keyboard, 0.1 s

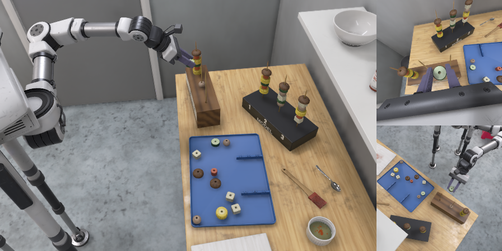R -32 764 1004, 70 71 12, 18 -1 -98, 31. Base. Camera 1044, -4 74 67, 100 5 0

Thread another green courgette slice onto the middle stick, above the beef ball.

> r4 w6 x2
